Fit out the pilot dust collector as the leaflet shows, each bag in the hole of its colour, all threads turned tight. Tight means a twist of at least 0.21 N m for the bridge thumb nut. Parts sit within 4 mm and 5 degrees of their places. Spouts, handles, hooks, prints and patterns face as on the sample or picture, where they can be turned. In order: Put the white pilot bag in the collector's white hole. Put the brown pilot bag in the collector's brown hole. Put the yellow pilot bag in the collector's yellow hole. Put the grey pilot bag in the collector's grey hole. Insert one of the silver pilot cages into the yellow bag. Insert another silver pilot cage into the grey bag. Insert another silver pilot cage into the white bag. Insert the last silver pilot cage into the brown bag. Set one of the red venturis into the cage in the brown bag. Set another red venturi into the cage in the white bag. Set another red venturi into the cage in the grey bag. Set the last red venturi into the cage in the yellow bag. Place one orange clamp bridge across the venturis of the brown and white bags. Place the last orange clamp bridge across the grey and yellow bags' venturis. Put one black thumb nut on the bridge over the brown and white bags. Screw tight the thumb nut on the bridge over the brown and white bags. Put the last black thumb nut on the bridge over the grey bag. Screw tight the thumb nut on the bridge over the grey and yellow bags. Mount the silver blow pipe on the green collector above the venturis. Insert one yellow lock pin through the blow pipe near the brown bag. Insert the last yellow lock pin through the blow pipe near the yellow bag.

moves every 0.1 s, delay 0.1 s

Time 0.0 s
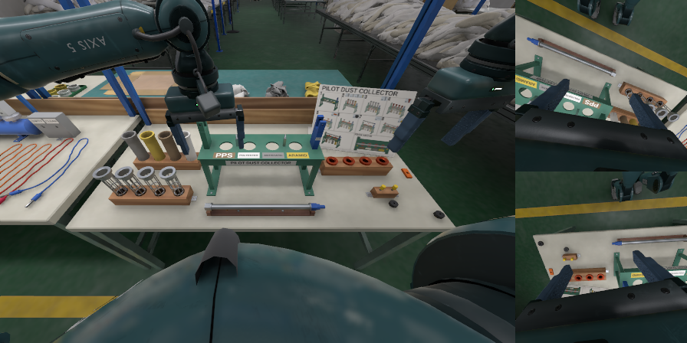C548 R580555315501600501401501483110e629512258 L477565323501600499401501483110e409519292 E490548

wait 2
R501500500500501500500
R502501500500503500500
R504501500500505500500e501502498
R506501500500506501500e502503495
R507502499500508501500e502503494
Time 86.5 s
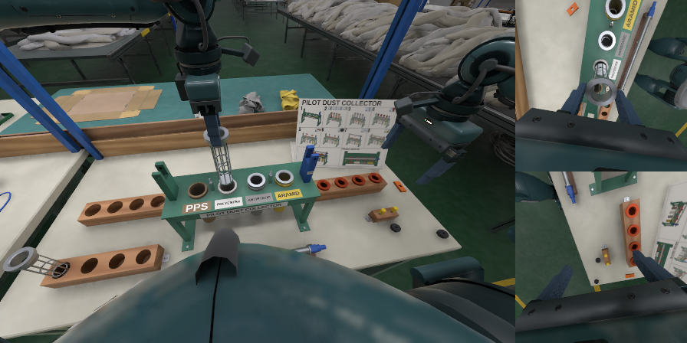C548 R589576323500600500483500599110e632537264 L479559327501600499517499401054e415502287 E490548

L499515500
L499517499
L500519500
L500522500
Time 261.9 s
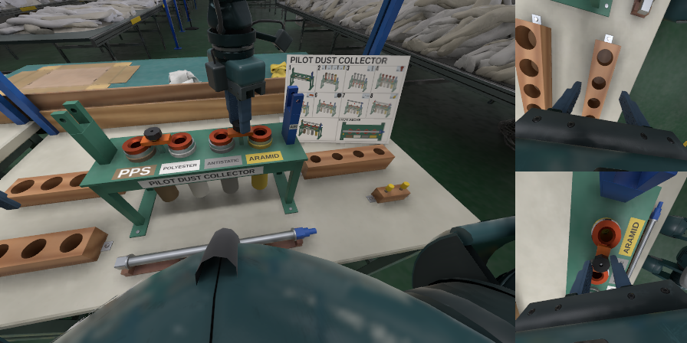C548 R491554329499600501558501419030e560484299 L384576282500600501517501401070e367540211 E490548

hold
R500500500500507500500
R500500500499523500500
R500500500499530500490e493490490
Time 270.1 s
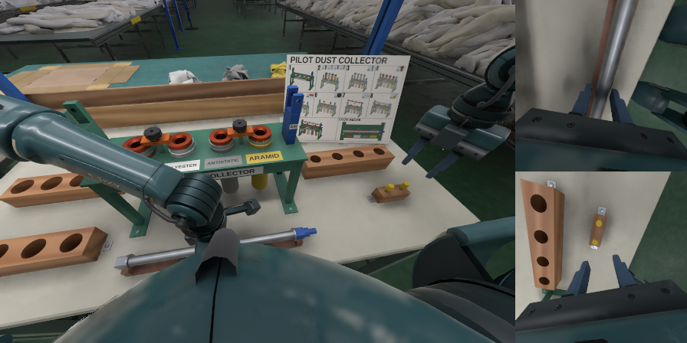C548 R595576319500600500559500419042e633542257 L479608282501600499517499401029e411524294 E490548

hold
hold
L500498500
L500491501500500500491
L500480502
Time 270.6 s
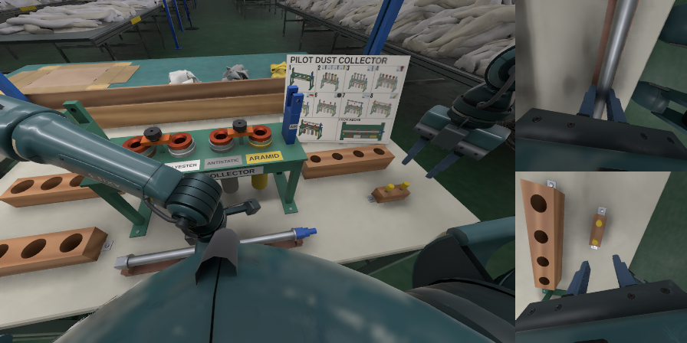C548 R595576319500600500559500419042e633542257 L479608282501600499517499401019e411524294 E490548

L500465504
L499453507
L499446510
L499445511
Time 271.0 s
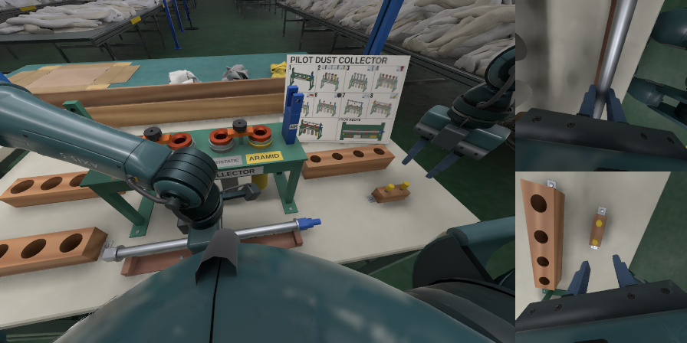C548 R595576319500600500559500419042e633542257 L479595284500600499517499401019e408516290 E490548

L499446511499500499500e490475483
L499446512
L499445513
L499446513501500499500
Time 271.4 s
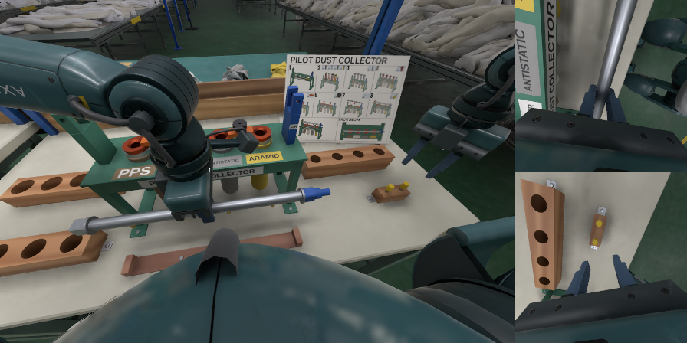C548 R595576319500600500559500419042e633542257 L478572289501600499516499401019e404506283 E490548

L499447515
L498448517e502483490
L497449521500500499500e505484492
L497451525500500498500
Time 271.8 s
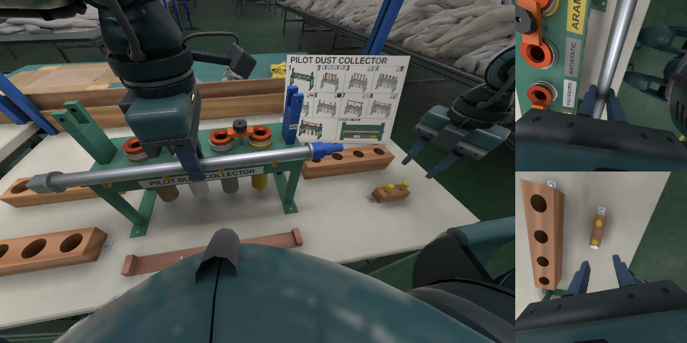C548 R595576319500600500559500419042e633542257 L478550296502600499516499401019e404499279 E490548

L495458533
L493466540501499498500
L492479545
L491491546
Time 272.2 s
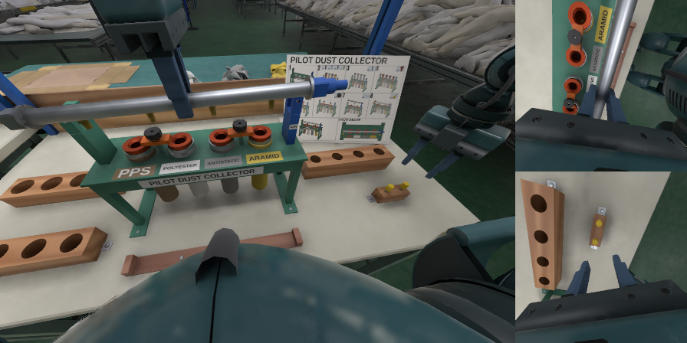C548 R595576319500600500559500419042e633542257 L476532309505600499516499401019e407496279 E490548

L493502536
L495508523
L497507511
hold
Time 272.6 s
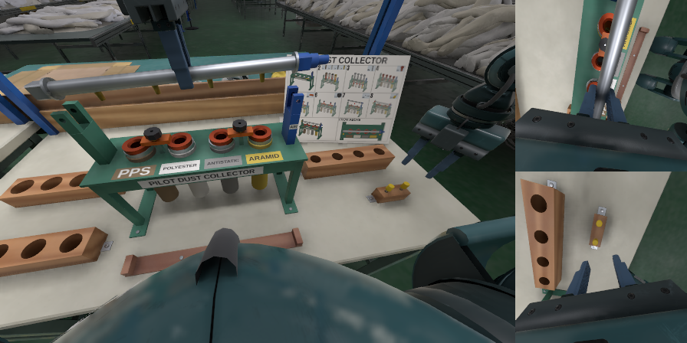C548 R595576319500600500559500419042e633542257 L472531324505600500516499401019e411498283 E490548

hold
hold
L501504500e499499499
L502510501500501499500e498502500
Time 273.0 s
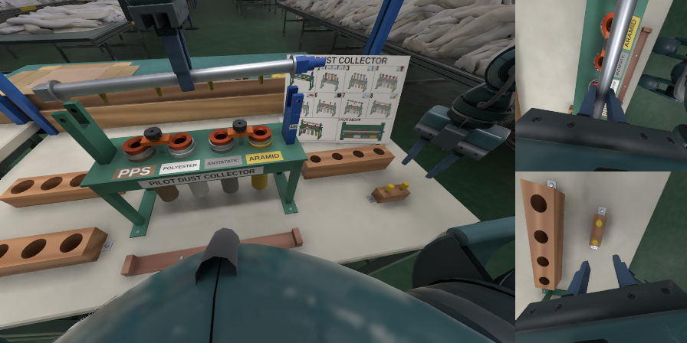C548 R595576319500600500559500419042e633542257 L472532325505600500517500401019e411499283 E490548

L502513501
L501513500500500500500
L499508499
L495505499
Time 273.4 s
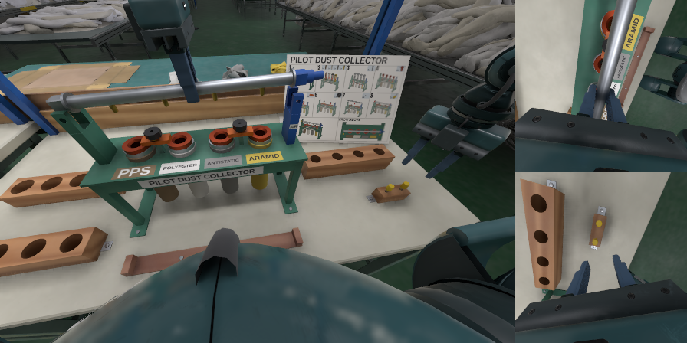C548 R595576319500600500559500419042e633542257 L473537325505600500516499401019e410500284 E490548

L496505500500501501500
L498508500500501502500
L497510500499501503500
L498512500499501503500
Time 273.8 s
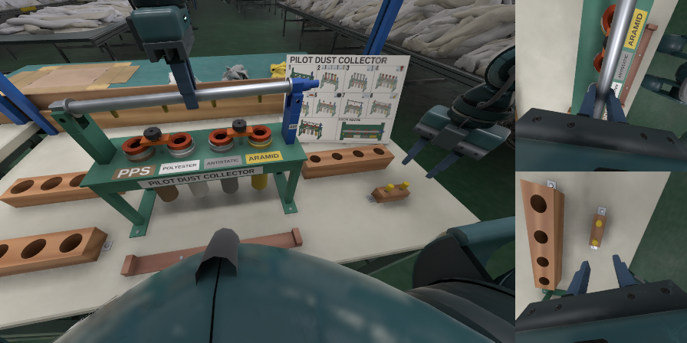C548 R595576319500600500559500419042e633542257 L472540325503600500516500401019e409501284 E490548

L499512500
L501513500
L501512500
L500511500500500500500
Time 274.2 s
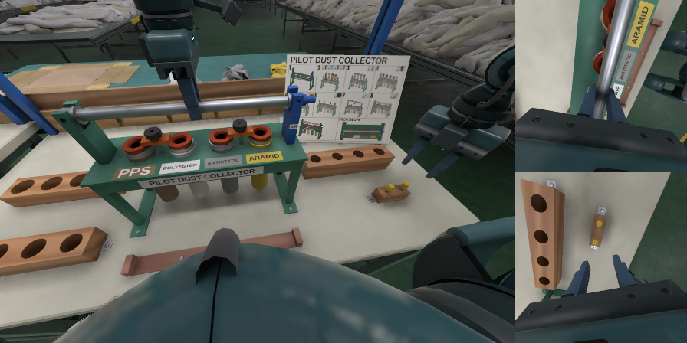C548 R595576319500600500559500419042e633542257 L472546325501600499516499401019e410503285 E490548

L500506500
hold
hold
L500499500500500500500
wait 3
R496492501501502498492 L500500500500500500516
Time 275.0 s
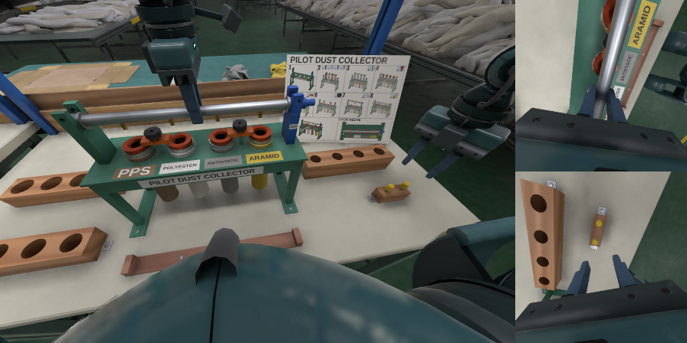C548 R595576319500600500559500419042e633542257 L472547325502600500516499401019e409504285 E490548

R490485502501503495500 L500499500
R482481502502505491500 L500492500
R478484503502508487500 L500484500
R478493503504510485500 L499479499
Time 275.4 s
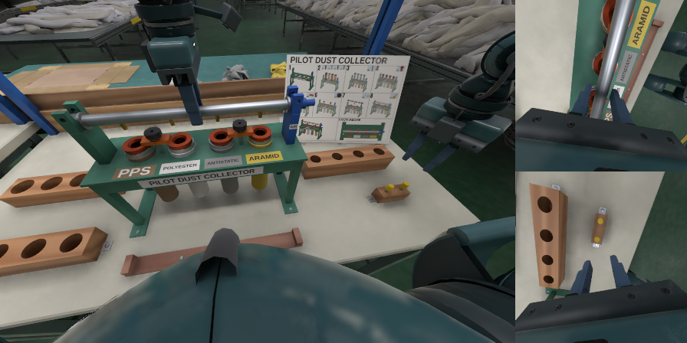C548 R591571319507600502555498417034e632537261 L472546325502600500516499401035e409503285 E490548

R482503502504510485500 L496479498
R487510502505509485500 L488483492
R491514502505509485500 L476488485
R494516501506509485500 L465492479
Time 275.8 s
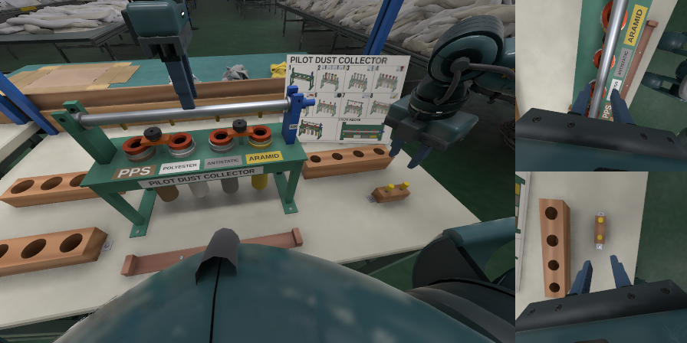C548 R583571320529596505542492409034e628526273 L470538324502600500516500401035e408500283 E490548

R497518501507509485500e485485523 L458495475
R501521502507509485500 L455498473
R505523503508509485500 L454500473e463507465
R511527503508508486500 L455504474e466504460
